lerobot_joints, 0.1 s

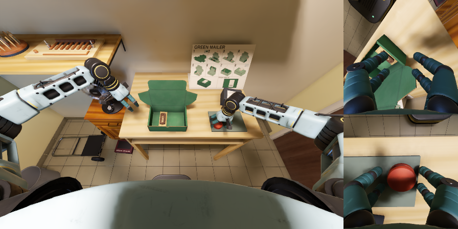R joints 62 57 -92 95 71 -67 -48, 448 -288 894, 0 0 -100, 1 100 0, 65, tips 19 -41 131, 19 40 131, -19 40 131, -19 -40 131. L joints 71 57 -78 101 89 -78 -94, 483 212 1047, 2 -24 -97, 71 68 -16, 44, tips 19 30 131, 19 -30 131, -19 -30 131, -19 31 131. Torso joints 838. Base. Head 0 58. Camera 123 0 1524, 53 0 -85, 0 -100 0
{"right_j1.pos": 62.0, "right_j2.pos": 57.0, "right_j3.pos": -91.7, "right_j4.pos": 94.7, "right_j5.pos": 71.4, "right_j6.pos": -66.6, "right_j7.pos": -47.7, "right_grip.pos": 58, "right_thumb_x.pos": 18.8, "right_thumb_y.pos": -40.7, "right_thumb_z.pos": 131.3, "right_index_x.pos": 18.6, "right_index_y.pos": 40.0, "right_index_z.pos": 131.2, "right_middle_x.pos": -18.6, "right_middle_y.pos": 40.2, "right_middle_z.pos": 131.2, "right_ring_x.pos": -18.6, "right_ring_y.pos": -40.0, "right_ring_z.pos": 130.8, "left_j1.pos": 71.1, "left_j2.pos": 57.5, "left_j3.pos": -77.9, "left_j4.pos": 101.2, "left_j5.pos": 89.0, "left_j6.pos": -77.6, "left_j7.pos": -93.8, "left_grip.pos": 40, "left_thumb_x.pos": 18.6, "left_thumb_y.pos": 30.2, "left_thumb_z.pos": 130.8, "left_index_x.pos": 18.6, "left_index_y.pos": -30.3, "left_index_z.pos": 131.1, "left_middle_x.pos": -18.6, "left_middle_y.pos": -30.5, "left_middle_z.pos": 131.3, "left_ring_x.pos": -18.6, "left_ring_y.pos": 30.6, "left_ring_z.pos": 131.0, "t1.pos": 838.3, "forward.pos": 0.0, "left.pos": 0.0, "turn_left.pos": 0.0, "pan.pos": 0.1, "tilt.pos": 57.9}

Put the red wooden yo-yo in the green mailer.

{"right_j1.pos": 61.6, "right_j2.pos": 56.8, "right_j3.pos": -91.8, "right_j4.pos": 94.3, "right_j5.pos": 71.1, "right_j6.pos": -66.1, "right_j7.pos": -47.7, "right_grip.pos": 58, "right_thumb_x.pos": 18.8, "right_thumb_y.pos": -41.0, "right_thumb_z.pos": 131.3, "right_index_x.pos": 18.6, "right_index_y.pos": 40.9, "right_index_z.pos": 131.2, "right_middle_x.pos": -18.6, "right_middle_y.pos": 40.1, "right_middle_z.pos": 131.2, "right_ring_x.pos": -18.6, "right_ring_y.pos": -40.4, "right_ring_z.pos": 130.8, "left_j1.pos": 71.1, "left_j2.pos": 57.5, "left_j3.pos": -77.9, "left_j4.pos": 101.2, "left_j5.pos": 89.0, "left_j6.pos": -77.6, "left_j7.pos": -93.8, "left_grip.pos": 40, "left_thumb_x.pos": 18.6, "left_thumb_y.pos": 30.3, "left_thumb_z.pos": 130.8, "left_index_x.pos": 18.6, "left_index_y.pos": -30.2, "left_index_z.pos": 131.2, "left_middle_x.pos": -18.6, "left_middle_y.pos": -30.4, "left_middle_z.pos": 131.4, "left_ring_x.pos": -18.6, "left_ring_y.pos": 30.9, "left_ring_z.pos": 131.4, "t1.pos": 838.3, "forward.pos": 0.1, "left.pos": -0.1, "turn_left.pos": 0.0, "pan.pos": 0.1, "tilt.pos": 57.9}
